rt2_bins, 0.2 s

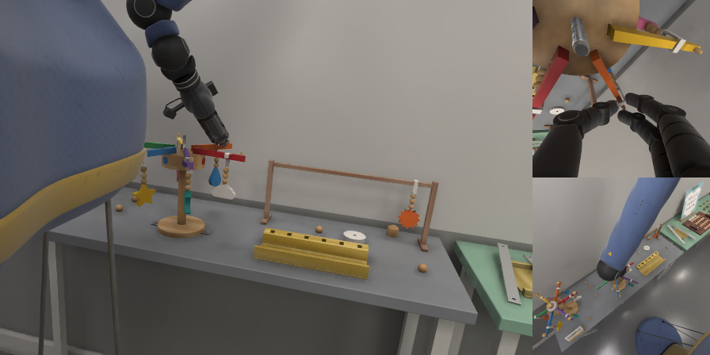R 753 -51 231, 63 -23 -74, 67 64 37, 3, tips 0 -16 176, 15 15 179, -15 5 176. Base. Camera -210 -390 404, 94 20 -26, 23 -97 9

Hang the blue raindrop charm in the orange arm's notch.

0 128 127 124 128 128 128 255 128 128 128 128 128 128 128 128 128 128 128 128
